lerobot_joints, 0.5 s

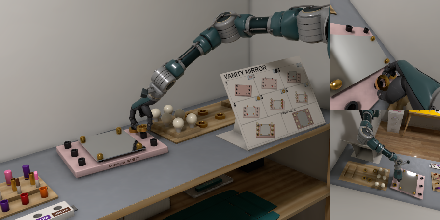R joints 78 81 -108 76 51 -50 87, 462 -642 77, 0 0 -100, 39 -92 0, 41, tips 15 18 124, 24 74 125, 6 74 125, -10 43 56, -22 42 51. Torso joints 752. Base. Camera 1253 727 677, -52 -79 -32, -82 57 -7
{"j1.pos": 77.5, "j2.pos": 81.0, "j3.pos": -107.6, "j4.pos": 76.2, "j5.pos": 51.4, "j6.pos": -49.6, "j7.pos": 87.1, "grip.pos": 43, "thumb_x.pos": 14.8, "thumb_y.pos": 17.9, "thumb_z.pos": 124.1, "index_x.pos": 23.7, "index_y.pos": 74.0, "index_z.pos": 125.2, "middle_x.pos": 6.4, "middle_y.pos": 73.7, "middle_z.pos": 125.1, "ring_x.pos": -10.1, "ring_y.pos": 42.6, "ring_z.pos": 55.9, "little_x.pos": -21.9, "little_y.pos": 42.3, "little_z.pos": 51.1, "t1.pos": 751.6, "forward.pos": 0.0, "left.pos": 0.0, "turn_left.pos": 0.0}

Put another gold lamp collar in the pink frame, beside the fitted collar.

{"j1.pos": 76.2, "j2.pos": 80.4, "j3.pos": -107.9, "j4.pos": 75.3, "j5.pos": 51.1, "j6.pos": -48.3, "j7.pos": 88.2, "grip.pos": 28, "thumb_x.pos": 15.6, "thumb_y.pos": 28.2, "thumb_z.pos": 122.5, "index_x.pos": 23.2, "index_y.pos": 67.9, "index_z.pos": 124.3, "middle_x.pos": 6.3, "middle_y.pos": 69.1, "middle_z.pos": 124.1, "ring_x.pos": -10.6, "ring_y.pos": 42.1, "ring_z.pos": 56.4, "little_x.pos": -21.4, "little_y.pos": 41.9, "little_z.pos": 51.5, "t1.pos": 751.6, "forward.pos": 0.0, "left.pos": 0.0, "turn_left.pos": 0.0}
